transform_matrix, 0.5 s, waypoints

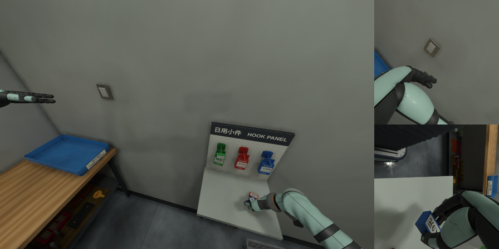R 433 -209 105, 57 -3 -82, -34 90 -27, 23, tips 13 22 104, 18 57 105, 3 57 105. L 278 466 624, 67 -70 -26, -63 -72 30, 81, tips 13 10 103, 18 -89 104, 3 -89 105. Base. Camera 82 24 750, 80 21 -57, 26 -97 0
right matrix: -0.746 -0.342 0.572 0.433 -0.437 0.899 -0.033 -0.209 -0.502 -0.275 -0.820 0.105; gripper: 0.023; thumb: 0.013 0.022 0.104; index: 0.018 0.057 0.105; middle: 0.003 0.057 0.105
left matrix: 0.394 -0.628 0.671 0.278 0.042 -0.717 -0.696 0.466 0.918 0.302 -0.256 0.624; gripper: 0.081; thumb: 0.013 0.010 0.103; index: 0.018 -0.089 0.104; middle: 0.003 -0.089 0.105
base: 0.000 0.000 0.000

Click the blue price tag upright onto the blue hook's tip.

right matrix: -0.305 -0.399 0.865 0.472 -0.811 0.585 -0.015 -0.240 -0.500 -0.706 -0.502 0.175; gripper: 0.008; thumb: 0.014 0.034 0.102; index: 0.018 0.049 0.103; middle: 0.003 0.054 0.104
left matrix: 0.393 -0.627 0.672 0.279 0.041 -0.719 -0.694 0.466 0.918 0.301 -0.257 0.624
